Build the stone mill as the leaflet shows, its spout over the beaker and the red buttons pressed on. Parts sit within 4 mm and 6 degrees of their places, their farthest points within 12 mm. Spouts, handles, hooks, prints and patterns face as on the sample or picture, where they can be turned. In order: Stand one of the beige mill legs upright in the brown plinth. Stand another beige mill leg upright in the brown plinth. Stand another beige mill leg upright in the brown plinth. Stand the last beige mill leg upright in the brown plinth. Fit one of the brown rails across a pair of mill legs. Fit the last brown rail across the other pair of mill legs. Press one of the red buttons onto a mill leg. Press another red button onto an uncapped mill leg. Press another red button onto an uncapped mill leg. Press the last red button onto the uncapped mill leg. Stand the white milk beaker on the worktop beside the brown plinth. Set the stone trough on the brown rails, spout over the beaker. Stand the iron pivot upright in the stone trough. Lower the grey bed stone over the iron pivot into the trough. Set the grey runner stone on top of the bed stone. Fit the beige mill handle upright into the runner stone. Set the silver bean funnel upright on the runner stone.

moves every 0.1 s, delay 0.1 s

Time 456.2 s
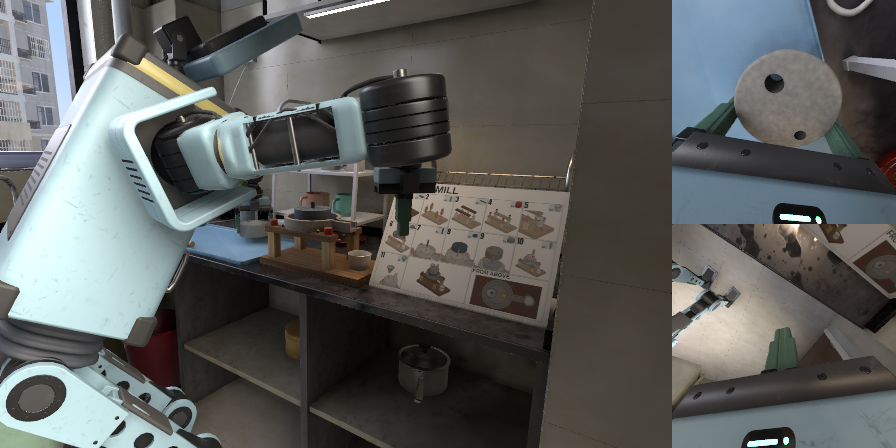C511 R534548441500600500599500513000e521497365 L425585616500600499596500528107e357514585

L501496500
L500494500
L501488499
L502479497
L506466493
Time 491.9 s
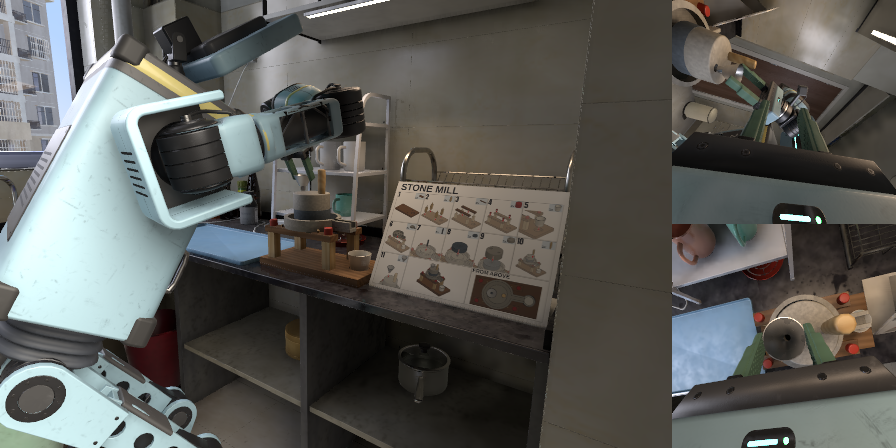C511 R477531549528588539581500442053e504488463 L460500576563500422507400506040e367534582

R501510500
R501508500
R500506500e500500500
Re500498499
R500503500
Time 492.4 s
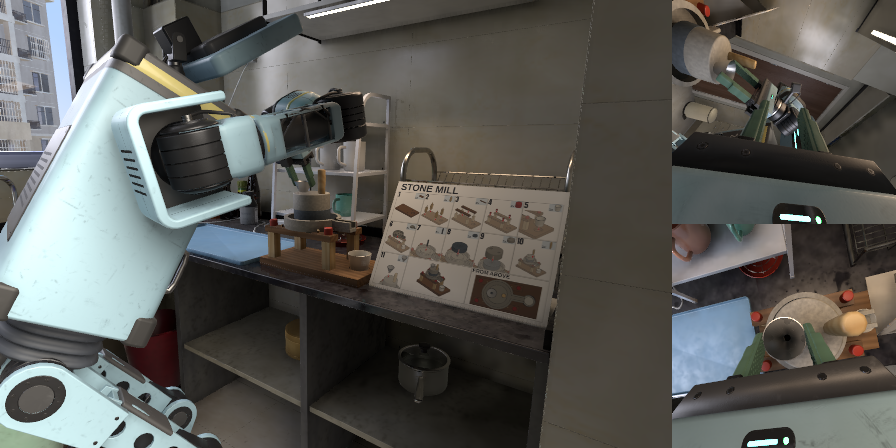C511 R477534549528587540581500441053e505489462 L460500576563500422507400506040e367534582

hold
hold
R500502500
R500500500499500500510
hold
hold
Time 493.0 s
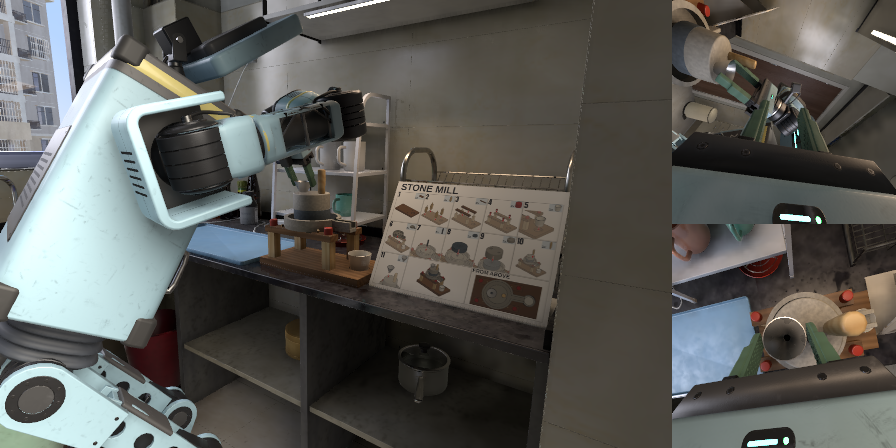C511 R477534549528588539581500441063e504489463 L460500576563500422507400506040e367534582

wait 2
R500497500
R500494500
R500487500
R500480500
R500474499
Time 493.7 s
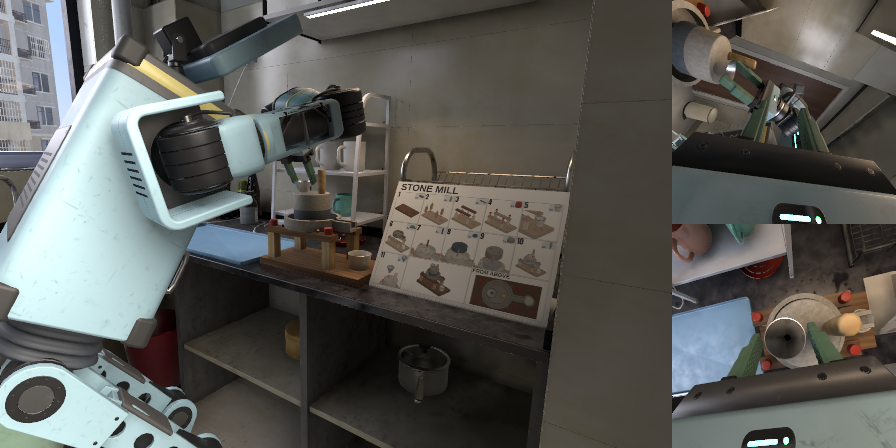C511 R477530549528588539581500442063e504486462 L460500576563500422507400506040e367534582

R500471499
R500475500
R500483500
R501492500
R500498500
